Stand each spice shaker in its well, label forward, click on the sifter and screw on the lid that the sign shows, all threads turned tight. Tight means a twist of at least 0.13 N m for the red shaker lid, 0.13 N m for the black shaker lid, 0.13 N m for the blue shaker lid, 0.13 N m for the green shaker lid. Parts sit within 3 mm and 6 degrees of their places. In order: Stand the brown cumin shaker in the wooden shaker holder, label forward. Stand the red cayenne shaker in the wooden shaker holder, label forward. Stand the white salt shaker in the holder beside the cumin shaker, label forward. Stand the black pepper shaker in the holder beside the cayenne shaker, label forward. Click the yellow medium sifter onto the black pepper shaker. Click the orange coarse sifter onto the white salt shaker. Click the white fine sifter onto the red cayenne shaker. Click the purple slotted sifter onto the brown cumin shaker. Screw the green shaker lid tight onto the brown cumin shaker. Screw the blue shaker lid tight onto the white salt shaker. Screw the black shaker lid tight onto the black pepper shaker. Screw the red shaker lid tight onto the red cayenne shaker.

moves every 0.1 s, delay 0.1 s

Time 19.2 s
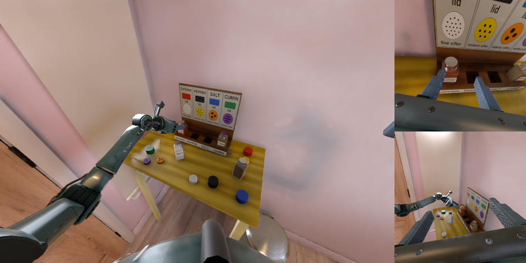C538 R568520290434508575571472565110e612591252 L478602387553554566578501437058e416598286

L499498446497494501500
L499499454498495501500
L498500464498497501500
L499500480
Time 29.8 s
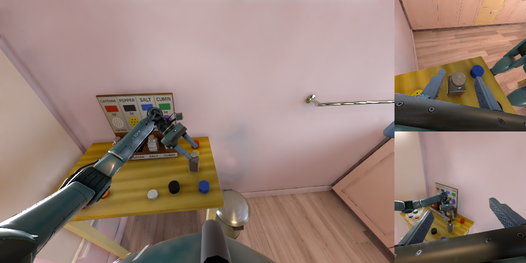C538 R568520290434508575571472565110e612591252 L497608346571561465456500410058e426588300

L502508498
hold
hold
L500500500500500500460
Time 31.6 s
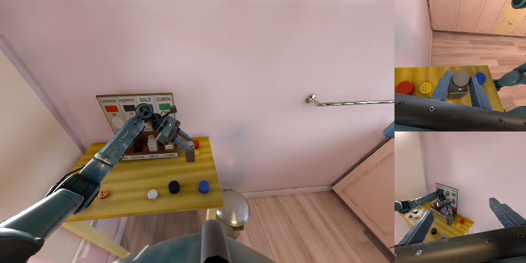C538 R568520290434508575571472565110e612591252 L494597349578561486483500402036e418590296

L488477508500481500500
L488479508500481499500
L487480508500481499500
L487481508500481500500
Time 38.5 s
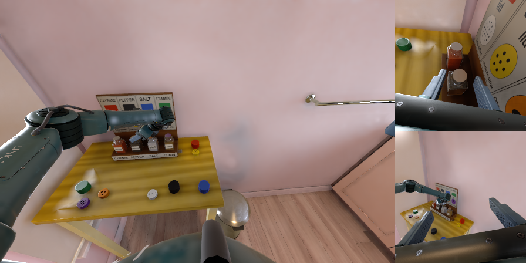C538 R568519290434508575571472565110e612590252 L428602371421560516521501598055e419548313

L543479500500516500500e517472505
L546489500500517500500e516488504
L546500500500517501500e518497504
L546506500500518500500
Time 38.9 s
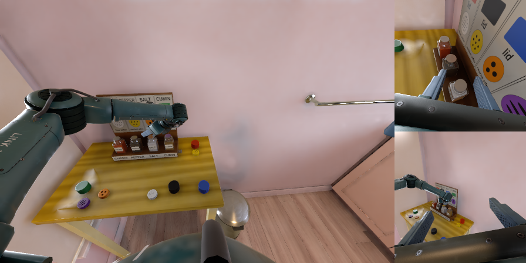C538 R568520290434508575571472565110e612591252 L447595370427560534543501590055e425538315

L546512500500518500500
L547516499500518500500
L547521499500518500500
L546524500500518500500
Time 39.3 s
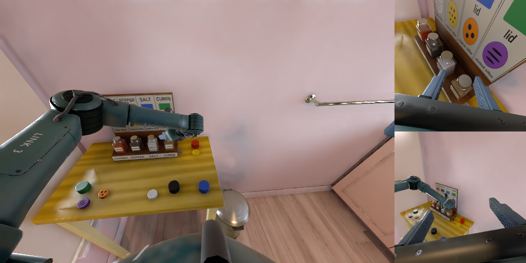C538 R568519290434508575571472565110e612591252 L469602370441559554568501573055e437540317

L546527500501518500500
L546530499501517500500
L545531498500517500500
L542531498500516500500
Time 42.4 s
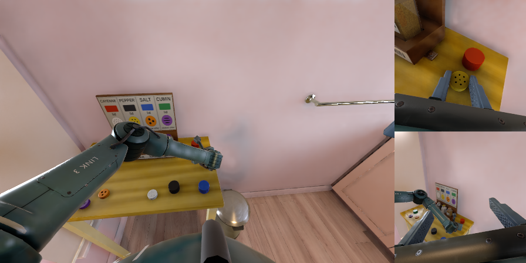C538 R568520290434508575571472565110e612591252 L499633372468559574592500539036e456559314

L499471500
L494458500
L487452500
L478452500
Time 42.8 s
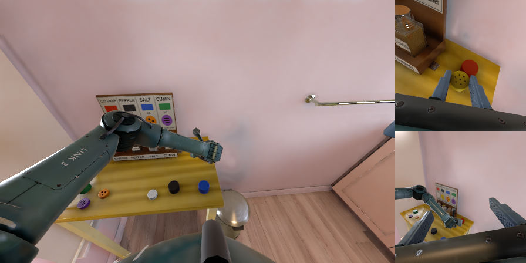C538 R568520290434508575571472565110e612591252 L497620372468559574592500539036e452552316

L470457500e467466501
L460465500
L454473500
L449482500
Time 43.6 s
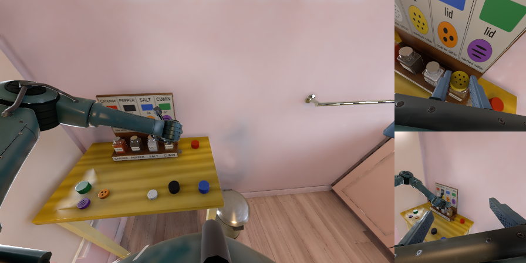C538 R568520290434508575571472565110e612591252 L460598372468559574592500539036e416532312

L444504499e458501476
L445505500e461501474
L447507500e464504473
L455506499e470504475
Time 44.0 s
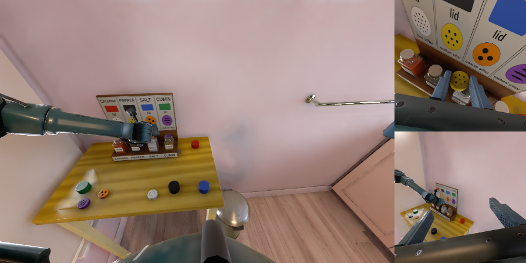C538 R568520290434508575571472565110e612591252 L437600372468560574592500539036e398531302

L465505499e478507480
L481503500e487507488
L494501500
hold
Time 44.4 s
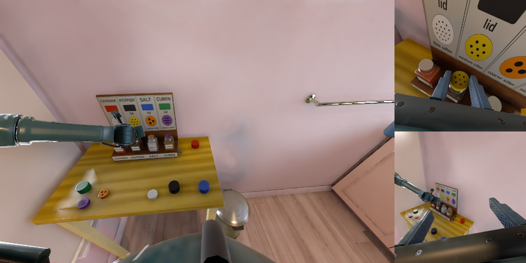C538 R568520290434508575571472565110e612591252 L425602372468560574592500539036e388534293

hold
L500503500
L500506500500499500500
L501509500
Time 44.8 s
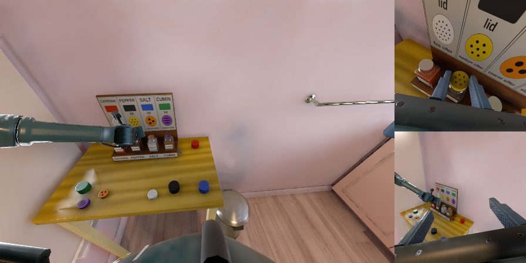C538 R568520290434508575571472565110e612591252 L425603372468560574592500540036e388535294

L501511500
L500514500498500499500
L500517500497501499500
L500521499496501498500
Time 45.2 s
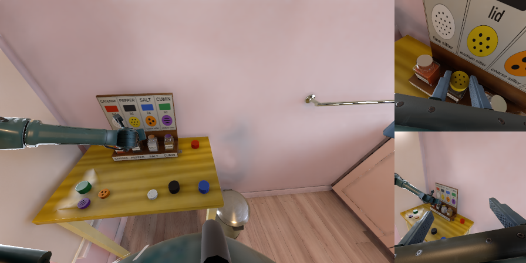C537 R568520290434507575571472565110e612591253 L425606373467559574592500540036e389537296

L499525499495500498500
L499526499494500498500
hold
hold
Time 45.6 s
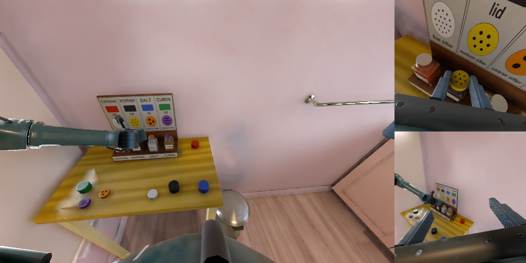C537 R568520290434507575571472565110e611591253 L425607373467559574591500540036e389538296

L499512499497501499500e500499500
L499503499499501500513e498496498
L499501499
hold
hold
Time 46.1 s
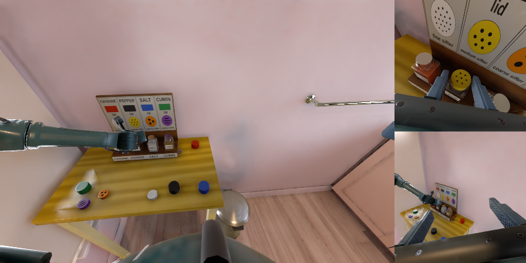C538 R568520290434508575571472565110e612592252 L425608372468560574592501540049e389537295

L500497500
L500490501
L500483500
L500486500
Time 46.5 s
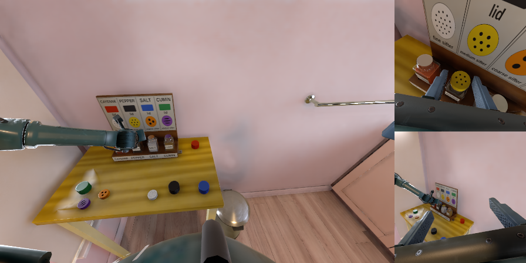C538 R568520290434508575571472565110e612592252 L425605372468560573592501540049e388535294

L500494500
hold
hold
L500500500501500500467
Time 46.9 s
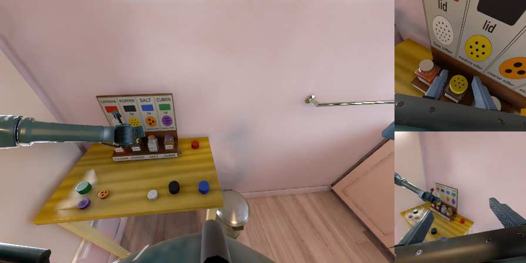C538 R568520290434508575571472565110e611592252 L425602372468560573592501540049e387535293

hold
hold
hold
hold
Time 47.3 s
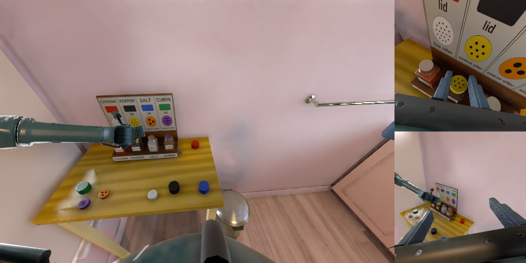C538 R568520290434508575571472565110e611592252 L425602372468559574592500540027e387535293

hold
L500501500
L500504500
L500508500499500500500
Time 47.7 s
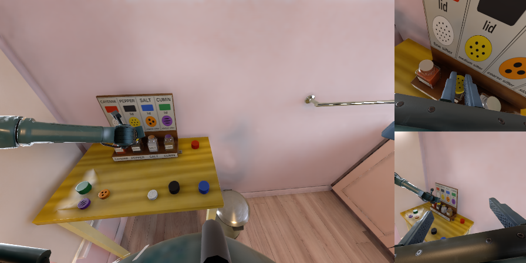C538 R568520290434508575571472565110e611592252 L425602372468559574592500540016e387535293

L500514500498500499500
L500518500497500498500
L499524498495500498500e505504505
L498529498493499498500
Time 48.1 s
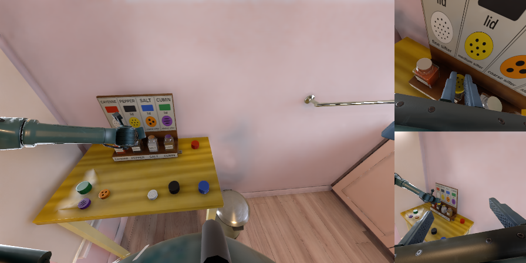C537 R568520290434507575571472565110e611592253 L425604373469559574592499540016e388537295

L497530497
hold
hold
L496514495496500500500
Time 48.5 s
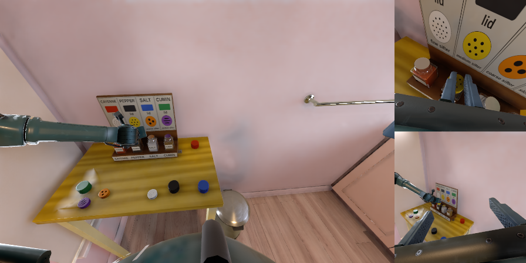C537 R568520290434507575571472565110e611591253 L425604374468559574592499540016e389535296

L496500495498500501500
L496496499499500500500
L499495501499500499533
hold
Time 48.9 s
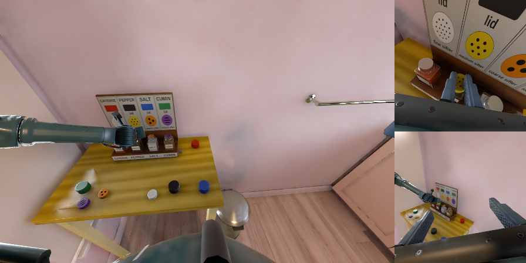C538 R568519290434508575571472565110e612591252 L425603372467559574592501540016e388535293

L500499499500500500500
hold
hold
hold
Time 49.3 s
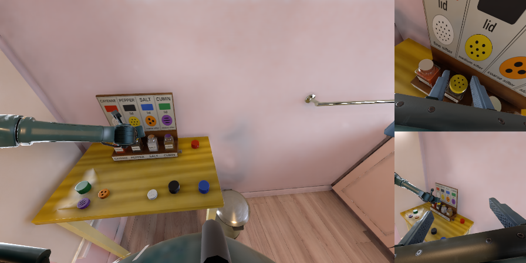C538 R568519290434508575571472565110e612591252 L425602372468559574592500540046e388535293

L500501500
L500508500
L500513500
L500511500
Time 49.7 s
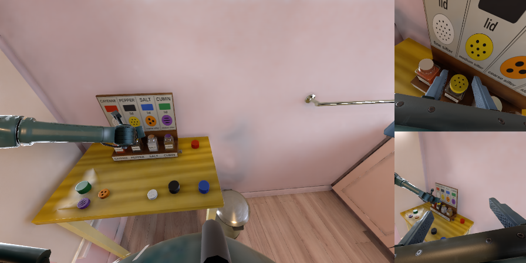C538 R568520290434508575571472565110e612591252 L425603372468559574592500540049e388535294

hold
hold
L501500500500500500460
L501500500500500500460
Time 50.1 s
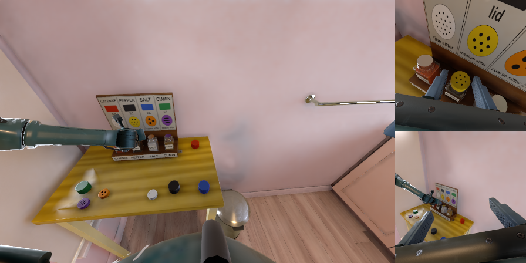C538 R568520290434508575571472565110e612591252 L425606372468559574592500540049e388537294

L500500500500500500460
L500500500500500500463
hold
L500497500e499495499
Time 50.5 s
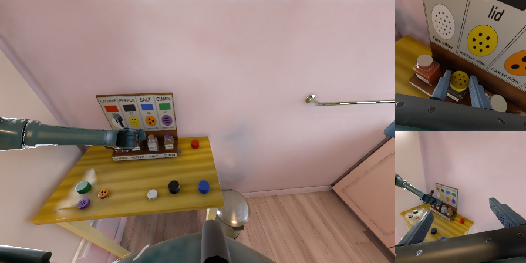C538 R568520290434508575571472565110e612591252 L425606372468559574592500540036e388537294

L500493500e501494500
hold
hold
L500499500
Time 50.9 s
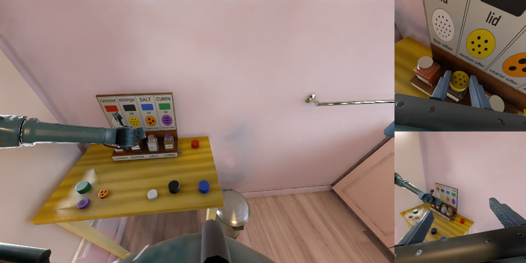C538 R568519290434508575571472565110e612591252 L425604372467559574592501540036e388535294

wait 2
L500503500
L500507500500500500519
L500506500
hold
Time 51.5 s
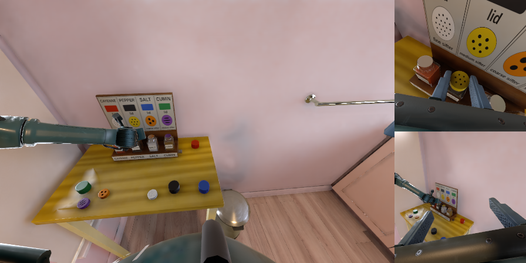C538 R568519290434508575571472565110e612591252 L425605372468559574592500540039e389535295

hold
hold
hold
L502492494
L503486487500499500500
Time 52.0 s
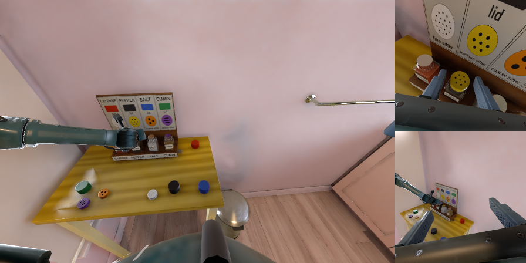C538 R568519290434508575571472565110e612591252 L425606372468559574592500540055e389536295

L499492479500495500500
L493504472499490499500
L488515464498486499500e496504497
L485519457499483499500e497506498
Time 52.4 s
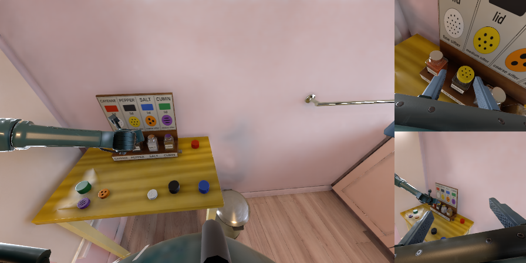C538 R568520290434508575571472565110e612591252 L424603363463560571589500546055e386535292

L484521453499482499500e496510497
L484521452498482499500e497513497
L485521452498482499500e498514498
L485521452499482499500e497513497
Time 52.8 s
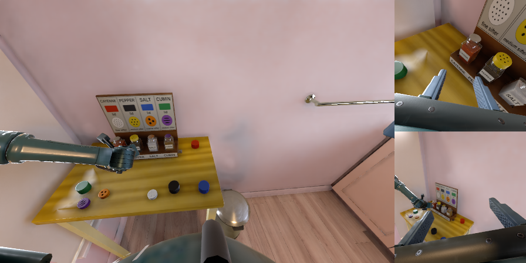C538 R568520290434508575571472565110e612591252 L417612344447562558574500567055e385540291

L485521453499482499500e496513496
L486520454498483499500e497515495
L488517461499485499500e497513495
L491513470499489499500e497507496
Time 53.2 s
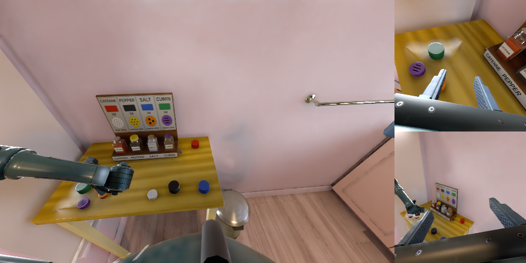C538 R568520290434508575571472565110e612591252 L411620324435564541554500584055e383546289

L495507483499493500500e499504499
L498502494
hold
hold
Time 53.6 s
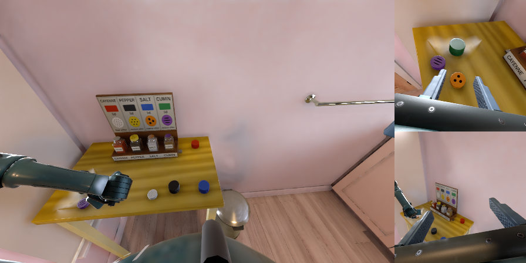C538 R568519290434508575571472565110e612591252 L408623315431565534544500590055e383548288

L497511502
L493521504
L492523505
L494519504e498512496
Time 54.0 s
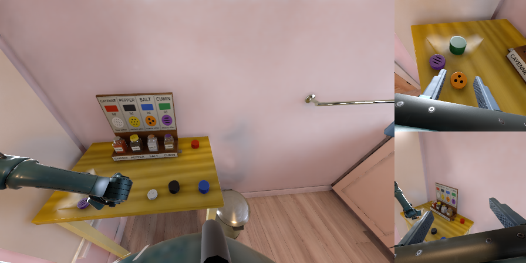C538 R568519290434508575571472565110e612591252 L406628316431564533544501590055e383549288

L496511502
hold
hold
L501500500500501499460
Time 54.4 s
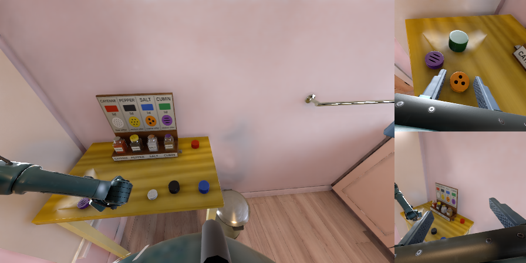C538 R568520290434508575571472565110e612591252 L405633317431564533544501590055e383553287

L501500500500500499460
L500500500500500500460
L500500500500500500460
L500500500500500500490
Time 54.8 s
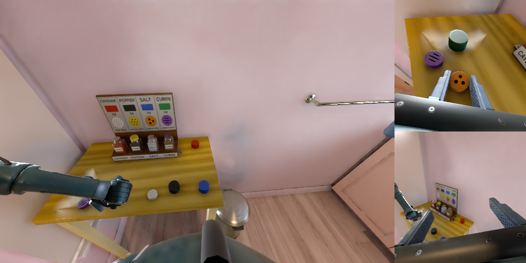C538 R568520290434508575571472565110e612591252 L405633317432565534544500590037e383553287

L500500500500500500490
L500500500500500500490
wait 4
L501489502500501500500
L504477507500502500500
L511470517500506500500
